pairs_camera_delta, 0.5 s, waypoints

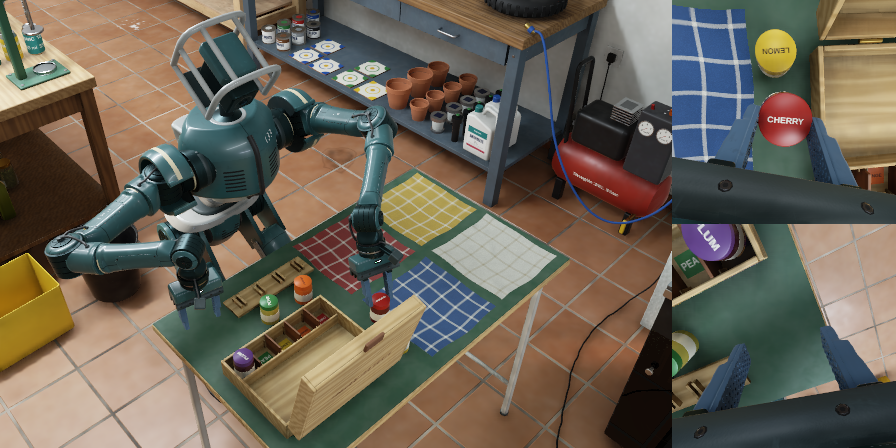R -312 216 1582, 0 75 66, -86 34 -39, 66. L 105 177 1650, 16 91 38, -89 30 -34, 45. Base. Camera 1333, 0 -76 -65

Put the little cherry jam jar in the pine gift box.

R: position x=+0 y=+0 z=+0 | L: position x=-66 y=-26 z=-5 rotation rx=+0.0 ry=-0.2 rz=-0.3 grip=-10 | base forward=+0 left=+0 turn_left=+0.0
